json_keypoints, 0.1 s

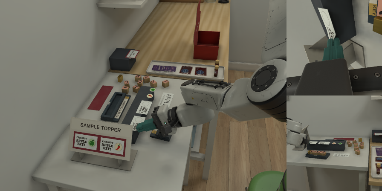R 724 138 72, 89 1 -46, -46 14 -88, 0. Base. Camera 534 766 700, 21 -77 -60, -97 -22 -6
{"arm": {"points": [617.5, 137.5, 127.2, 728.7, 136.9, 80.9, 719.4, 139.8, 63.0]}, "base": [0.0, 0.0, 0.000]}

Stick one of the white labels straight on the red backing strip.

{"arm": {"points": [617.6, 136.1, 131.4, 729.4, 136.7, 86.5, 720.4, 140.1, 68.8]}, "base": [0.1, 0.0, 0.000]}
